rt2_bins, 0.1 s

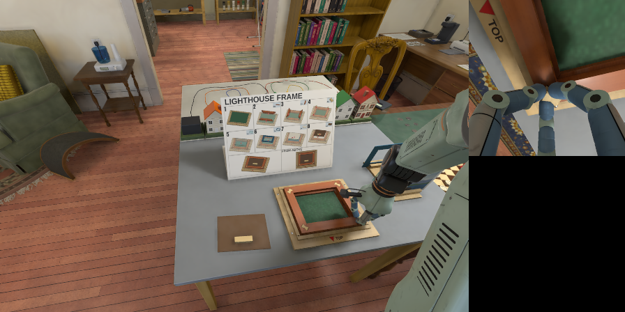R 294 -257 49, -4 0 -100, 68 -73 -3, 6, tips 0 -10 146, 10 5 146, -11 6 146. Base. Camera 53 197 659, 69 -11 -72, -17 -99 0

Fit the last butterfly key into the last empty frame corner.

0 128 128 127 128 128 128 255 128 128 128 128 128 128 128 128 128 128 128 128
